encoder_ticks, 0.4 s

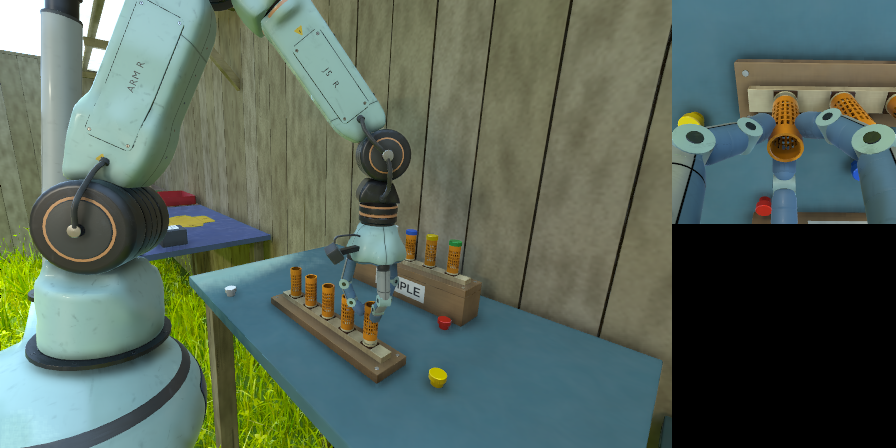R joints 33 10 126 6 39 -99, 298 -204 94, -1 0 -100, 49 87 0, 18, tips 0 -16 146, 15 9 146, -15 9 146. Torso joints 280. Base. Camera -57 -517 346, 64 74 -22, 76 -65 2
2429,2161,3480,2120,2486,923,18,0,-16,146,15,9,146,-15,9,146,280,0,0,2048

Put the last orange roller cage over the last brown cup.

2427,2183,3488,2124,2458,921,3,0,0,138,-5,-2,134,4,-2,134,280,0,0,2048
